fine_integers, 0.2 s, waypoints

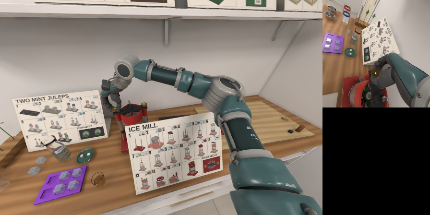R 574 89 265, 0 0 -100, 53 85 0, 19, tips 16 29 124, 24 62 125, 6 66 126, -9 40 58, -21 40 53. Base. Head -14 37. Camera 138 -23 573, 77 -20 -61, -25 -97 0
57352,8892,26504,-8634,-30187,50,1946,1565,2948,12395,2377,6214,12534,629,6575,12567,-940,4008,5849,-2115,3994,5316,0,0,0,-2498,6500

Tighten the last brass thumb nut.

57476,8890,26474,-15074,-27521,36,530,1726,4922,11785,2197,5225,12236,579,5400,12142,-1042,4108,5722,-2110,4078,5176,12,-4,-7,-2488,6501
